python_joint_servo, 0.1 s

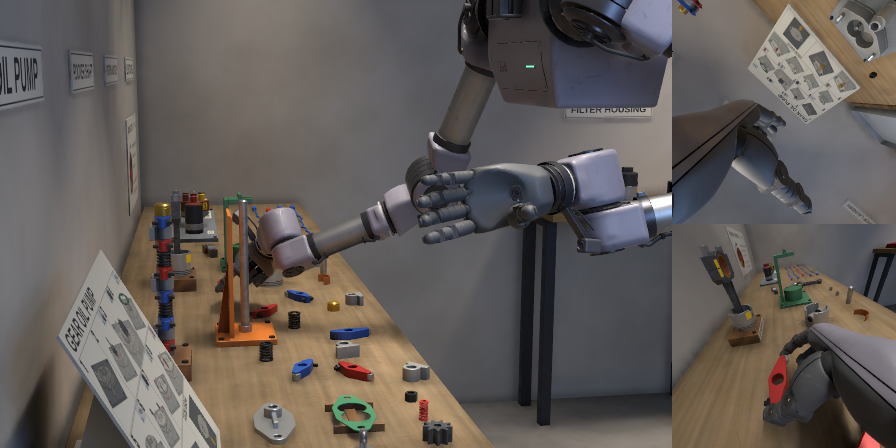R joints 9 22 56 -35 -48 148, 498 -607 51, 66 -21 -72, -35 -94 -5, 49, tips 14 3 124, 24 91 126, 5 43 64, -12 42 57, -27 39 52. L joints -60 15 138 -90 -35 3, 253 366 331, 51 86 4, -84 49 22, 96, tips 15 12 123, 26 -105 124, 5 -106 125, -16 -106 122, -40 -102 103. Torso joints 589. Base. Camera 577 1405 504, -15 -98 -16, -99 15 0
right.servo_j([0.153, 0.390, 0.980, -0.616, -0.837, 2.578])
right.gripper.move(0.049)
right.move_thumb(0.014, 0.003, 0.124)
right.move_index(0.024, 0.091, 0.126)
right.move_middle(0.005, 0.043, 0.064)
right.move_ring(-0.012, 0.042, 0.057)
right.move_little(-0.027, 0.039, 0.052)
left.servo_j([-1.049, 0.269, 2.408, -1.579, -0.614, 0.046])
left.gripper.move(0.096)
left.move_thumb(0.015, 0.012, 0.123)
left.move_index(0.026, -0.105, 0.124)
left.move_middle(0.005, -0.106, 0.125)
left.move_ring(-0.016, -0.106, 0.122)
left.move_little(-0.040, -0.102, 0.103)
torso.move(0.589)
base.move(0.000, 0.000, 0.000)

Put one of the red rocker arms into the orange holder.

right.servo_j([0.089, 0.393, 1.158, -0.552, -1.006, 2.337])
right.gripper.move(0.034)
right.move_thumb(0.016, 0.021, 0.124)
right.move_index(0.024, 0.073, 0.126)
right.move_middle(0.005, 0.044, 0.063)
right.move_ring(-0.012, 0.042, 0.056)
left.servo_j([-1.049, 0.270, 2.407, -1.580, -0.615, 0.047])
